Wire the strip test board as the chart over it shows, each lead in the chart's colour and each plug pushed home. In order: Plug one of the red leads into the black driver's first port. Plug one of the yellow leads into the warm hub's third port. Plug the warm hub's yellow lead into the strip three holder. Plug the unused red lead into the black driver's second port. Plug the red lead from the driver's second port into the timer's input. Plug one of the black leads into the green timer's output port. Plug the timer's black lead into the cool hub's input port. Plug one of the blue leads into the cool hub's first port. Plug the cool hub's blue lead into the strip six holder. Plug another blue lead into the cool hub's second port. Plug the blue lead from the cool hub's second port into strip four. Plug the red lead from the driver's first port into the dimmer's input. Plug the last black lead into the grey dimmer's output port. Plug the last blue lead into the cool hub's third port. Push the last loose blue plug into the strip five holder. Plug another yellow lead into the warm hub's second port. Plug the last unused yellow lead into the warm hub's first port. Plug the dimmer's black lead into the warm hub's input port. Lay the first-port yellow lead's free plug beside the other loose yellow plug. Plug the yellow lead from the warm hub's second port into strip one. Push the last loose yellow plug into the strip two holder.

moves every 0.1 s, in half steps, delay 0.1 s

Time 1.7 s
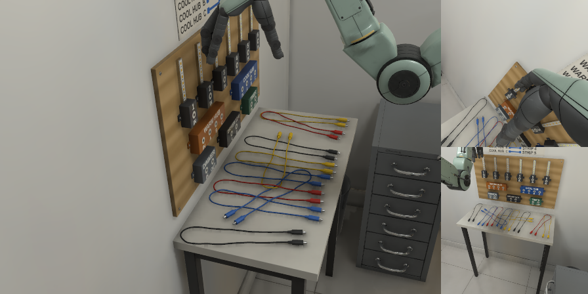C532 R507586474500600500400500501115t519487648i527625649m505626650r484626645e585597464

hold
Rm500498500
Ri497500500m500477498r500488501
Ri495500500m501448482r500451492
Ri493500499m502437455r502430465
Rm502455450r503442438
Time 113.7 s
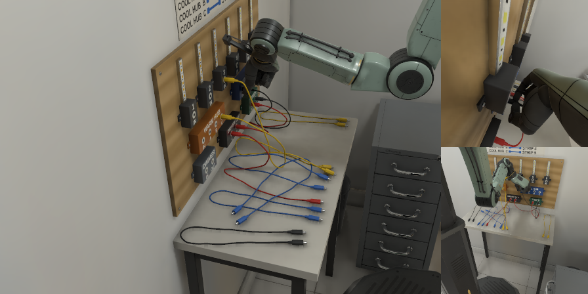C532 R511647557466594510540504592000t520545628i525569630m508554576r486552567e602613499

R494498501t501504499i500495498
Rt501500500i501500500
R496498500t501499500i501501500
Rt501499500
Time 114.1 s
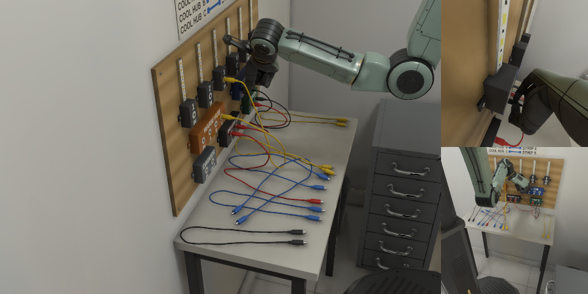C532 R511647557466593510540504592000t520545628i524569631m508554576r486552567e603613499

R500500500t500498500i500501500
R508498495498494500500t500496500i500503500
R517494490496486500500t500495500i499505499m500499504r500498504
R528490483494474501500t501496500i498505499m500498508r501497507
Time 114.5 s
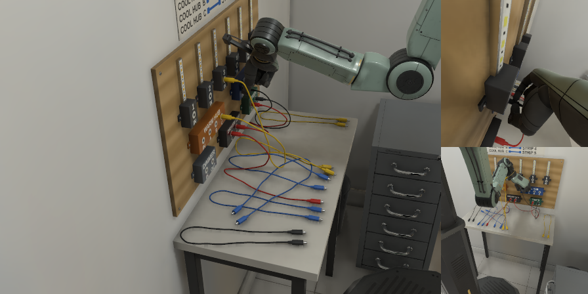C532 R511647557466593509538505592001t520542628i525572631m508554576r486552567e603613499

R540490478492462499500i499503500m500498509r501497508
R546498475492452497500t501499501i499500501m500500508r500499507
R550506473492444497500t501499501m499501505r500499505
R551512469492440497500i500499500m499501503r500500503
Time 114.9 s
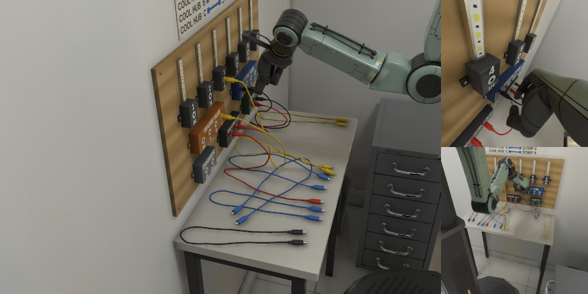C532 R519645552466594495512510599006t521538628i524576631m508552586r487549576e616616496

R551518467491440495500m500500502r500500502
R549524467493440495500
R545528467494440497500
R543530468496440496500
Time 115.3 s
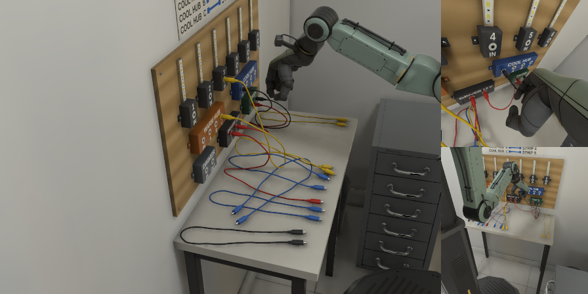C532 R531649544477594476467516593007t522537629i524575631m508552589r486549580e630616491

R541534468496440498500
R539538466496440500500
R537540466496440500500
R533540467496438502500
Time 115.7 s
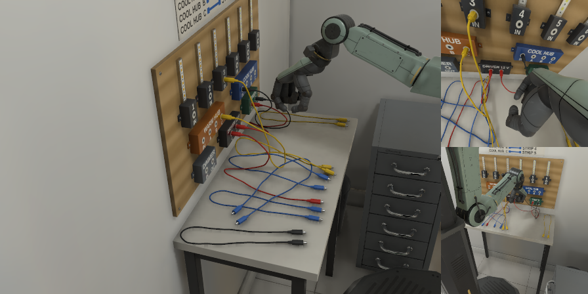C532 R540656536492593465429519568007t522537629i524575631m508552589r486549580e635615485

R531544465496436504500
R529546465496434504500
R525548465495432507500
R523550466495430509500
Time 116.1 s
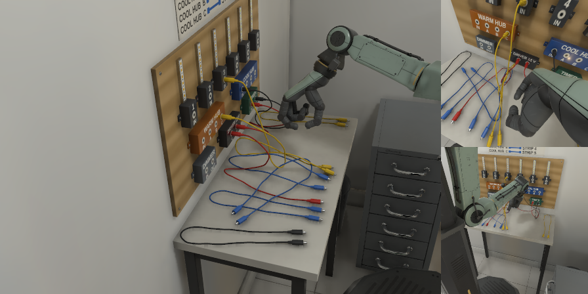C532 R548666528507593463405518526007t522537629i524575631m508552589r486549580e634615484

R521552468495430509500
R517552470493430511500
R515552472491430511500
R514550477491438511500
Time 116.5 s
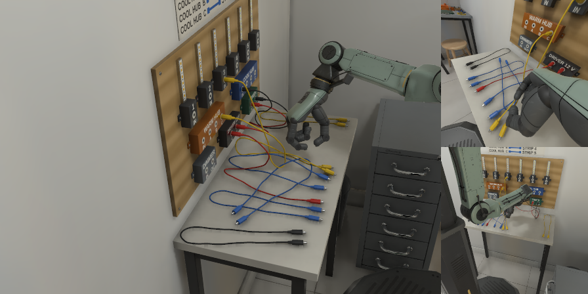C532 R553677521519592466404510473007t522537629i524575631m508552589r486549580e628616490

R508546483491448509500
R505538491492462505500
R504526496494476503500
R502514498498488500500
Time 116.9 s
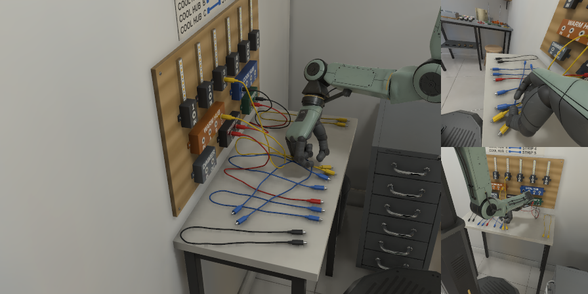C532 R555687517526592469422501437007t522537629i524575631m508552589r486549580e620616498

hold
hold
R500500500500500500500
Rt500499500i500501500
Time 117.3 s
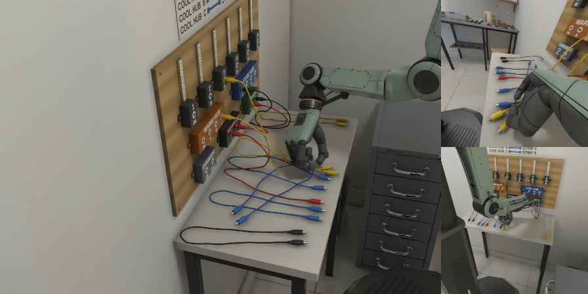C532 R556689517527591470426500433007t522537629i524575631m508552589r486549580e619616500

R503504492506500497500
R510510481514498495500
R513516473517498492500
R511520473517498492500
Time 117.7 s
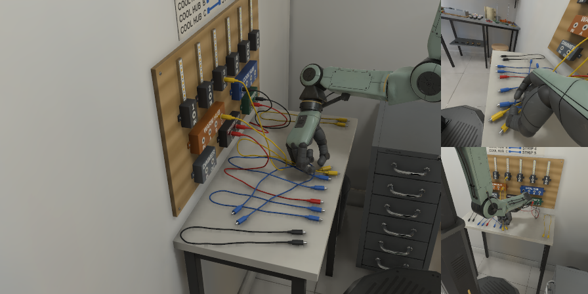C532 R557690515529592474426505433008t522537629i524576631m508552589r486549580e621616498

R508520481512498495500r500499500
R503518492
R499514492502504500500
R497506490502512500500
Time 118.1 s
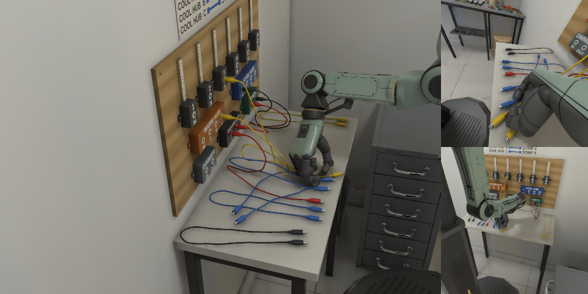C532 R559695511533593483427514433009t522536629i524576631m508552589r486548580e624616494

R497506492500510500500
R500508498t500501500i500499500
R500508500r500501500
Rt501505498i501495498m500500498r500501498
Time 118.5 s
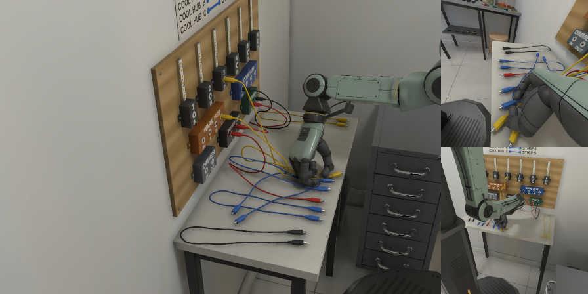C532 R558696510532593481424514437008t522536629i524576630m508552589r486548580e625616493

Rt501510495i501491496m500500496r500500497
R502504502500500500500t501515493i502487494r500500496
Rt501511495i502491496m500500496r500500496
Rt501506499i501495499m500500496r500500497
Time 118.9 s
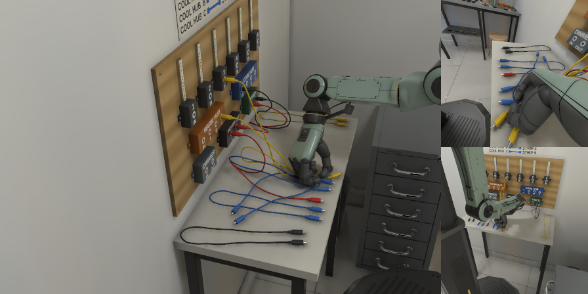C532 R558697510532593481424514437000t523544625i525568627m508552586r486548577e625616493

Rt500507498i501492497m500500496r500500497
Rt500509497i501490496m500500496r500501497
Rt501511496i502489495m500500496r500501497
Rt501512495i502488494m500501497r500501497
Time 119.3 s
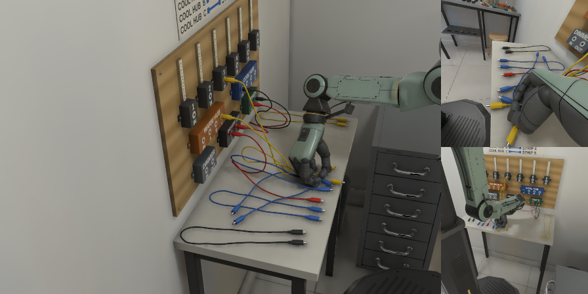C532 R558696510532593481423514437000t523547626i525567628m508552581r486549573e625616493

Rt501513494i502487493
Rt501514493i503486492r500501498
R502498498i503485492
R502490498t501515492i503484491m500500499r500501499
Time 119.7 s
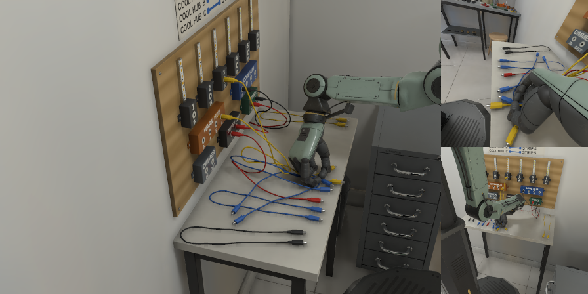C532 R558696510532593481423514437000t523547627i525567629m508553578r486550570e625616493

R500480500t502516491i504483490
R500472500t502514493i503484491m500501499r500501499
R500472500t502512494m500501499
R500478500t503514493i503486492
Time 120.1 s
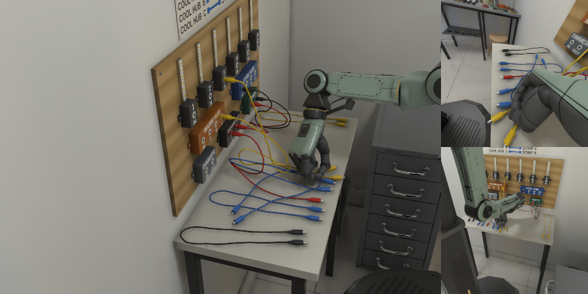C532 R558692510532593481423514437000t522550626i525563629m508553577r486551569e626616492

R500488500t503517491i503484490m500500499r500500499
hold
Rt503517490i503483489
Ri503482489
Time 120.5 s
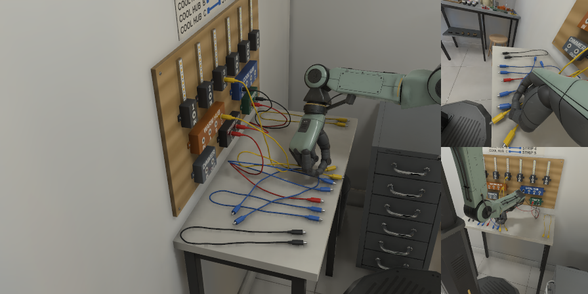C532 R558689510532593481424514437000t522551627i526563630m508554576r486552568e627616492

hold
Ri503482488
Rt504518489
hold
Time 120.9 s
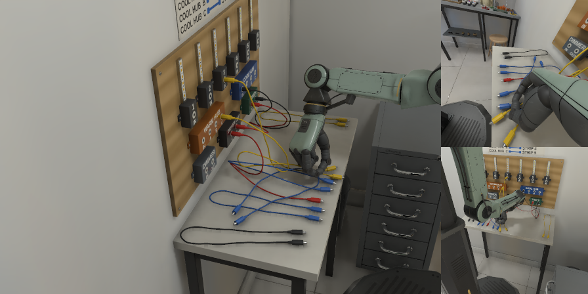C532 R558689510532593481424514437000t522551627i526563630m508554576r486552567e627616492

hold
hold
R500494500
R500482500e502482500
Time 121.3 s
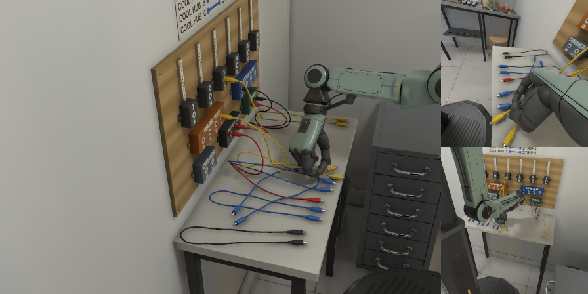C532 R558689510532593481424514437000t522551627i526563630m508554576r486552567e627616492

R500466500e500464500
R500454500e500456500
R500452500e502458498
R500456500e502460498
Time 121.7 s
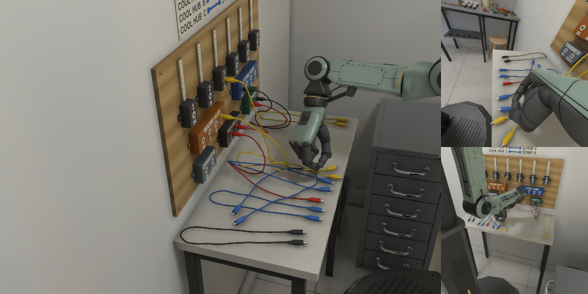C532 R558682510532593481424514437000t522551627i526563630m508554576r486552567e627610492

R500466500t503516490i503484489m500501499r500501499e500460500
R500482500t502511493i502489492m500501497r500501497e498470502
Rt502506496i502493495
Rt501502498i501498498m500501497r500501497
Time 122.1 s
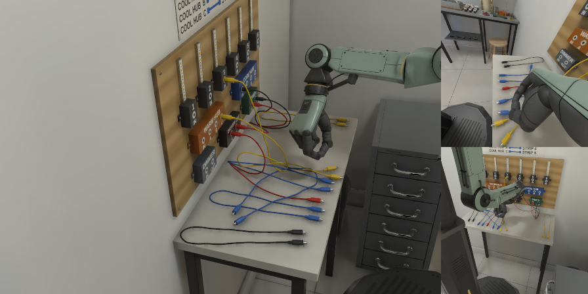C532 R558675510532593481424514437000t522551627i526563630m508555574r486553566e627602492

R500498500t500497500i500502500r499501499
Rm500499503r500500503
Ri499501500m500498506r500499505
Rt500501500i500499499m500498508r500498506
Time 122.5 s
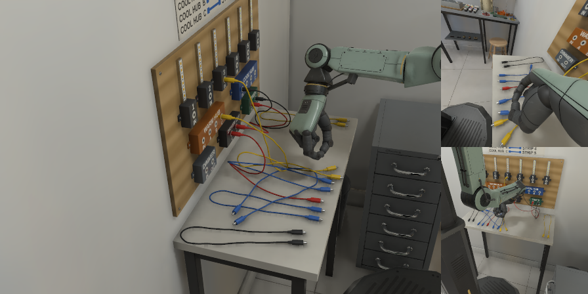C532 R558675510532593481424514437000t522548627i527565630m508555573r486552565e627602492

R502502500500494502500t500501500i500499499r500498505
R504504498501480506500t500495501i499504500m500499506r500498506
R508506495499464510500t500489502i499510501m500500507r500498508
R510510495497448512500t500488501i498511501m500500507r500499507
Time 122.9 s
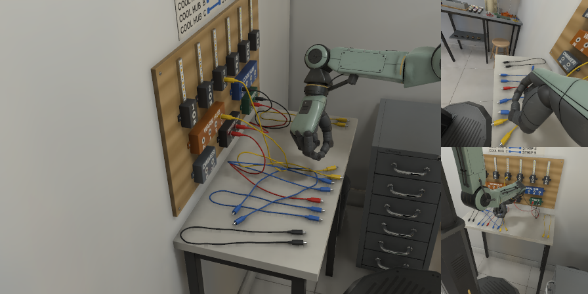C532 R559675509531594484428512432000t522547627i526566630m508553581r486550573e626602492

R513516493497438514500t500493501m500500506
R513518493498432516500
R514522495496428517500i499500500
R512526495495428515500
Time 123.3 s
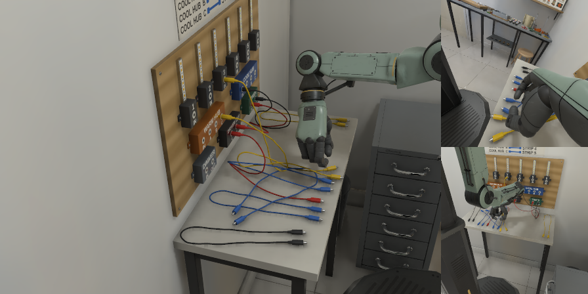C532 R561679508525597495464505407009t522536628i524576631m508553589r486549579e622602495

R510528497497434512500t500501500
R506530499497440510500
R504528500497452506500
R500522500498468504500
